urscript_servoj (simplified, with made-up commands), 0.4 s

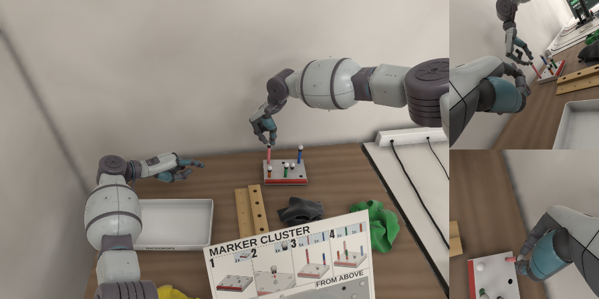R joints 100 17 -111 50 99 -51 -2, 899 -92 144, -23 -21 -95, 79 53 -31, 3, tips 22 42 153, 24 76 155, 9 56 78. L joints 55 26 -16 54 96 -77 -83, 823 250 120, 16 -47 -87, -27 83 -49, 0, tips 44 -96 117, 40 -136 150, 8 -50 80. Torso joints 530. Base. Camera 28 240 931, 73 -14 -66, -24 -97 -6
right: servoj([1.7459, 0.2913, -1.9351, 0.8716, 1.7281, -0.8852, -0.0364])
right: rq_move(249)
right: set_thumb([0.022, 0.042, 0.153])
right: set_index([0.024, 0.076, 0.155])
right: set_middle([0.009, 0.056, 0.078])
left: servoj([0.9540, 0.4544, -0.2761, 0.9501, 1.6674, -1.3359, -1.4481])
left: rq_move(255)
left: set_thumb([0.044, -0.096, 0.117])
left: set_index([0.040, -0.136, 0.150])
left: set_middle([0.008, -0.050, 0.080])
set_torso([0.530])
set_base([0.000, 0.000, 0.0000])

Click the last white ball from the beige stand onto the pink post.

right: servoj([1.7434, 0.2909, -1.9346, 0.8702, 1.7265, -0.8834, -0.0364])
right: rq_move(255)
right: set_thumb([0.023, 0.050, 0.151])
right: set_index([0.025, 0.068, 0.153])
left: set_thumb([0.044, -0.095, 0.117])
set_base([0.000, 0.000, 0.0001])
